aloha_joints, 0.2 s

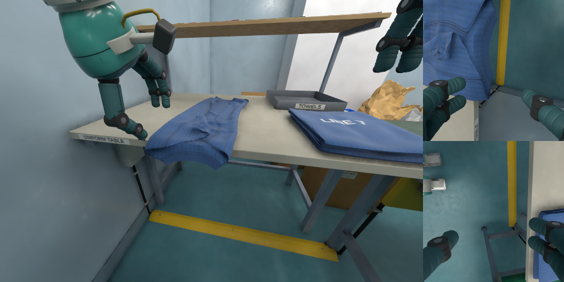R joints 100 70 -54 138 96 -97 92, 367 -154 205, 18 0 -98, 98 -1 18, 80, tips 0 -49 146, 12 48 147, -12 48 147. L joints 77 68 -52 144 61 -97 88, 411 175 127, 43 0 -90, -90 1 -43, 63, tips 0 41 146, 12 -39 147, -12 -39 147. Torso joints 426. Base. Head 12 29. Camera 191 18 207, 86 18 -48, 20 -98 0
[1.347, 1.180, -0.900, 2.507, 1.064, -1.696, 1.532, 0.50, 0.000, 0.041, 0.146, 0.012, -0.039, 0.147, -0.012, -0.039, 0.147, 1.740, 1.216, -0.949, 2.404, 1.668, -1.691, 1.603, 0.63, 0.000, -0.049, 0.146, 0.012, 0.048, 0.147, -0.012, 0.048, 0.147, 0.426, 0.000, 0.000, 0.000, 0.201, 0.500]

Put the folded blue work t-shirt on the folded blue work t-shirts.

[1.251, 1.155, -0.870, 2.509, 0.979, -1.700, 1.504, 0.64, 0.000, 0.049, 0.146, 0.012, -0.048, 0.147, -0.012, -0.048, 0.147, 1.701, 1.166, -1.000, 2.432, 1.546, -1.667, 1.655, 0.64, 0.000, -0.050, 0.146, 0.012, 0.048, 0.147, -0.012, 0.048, 0.147, 0.427, 0.000, 0.000, 0.000, 0.201, 0.499]
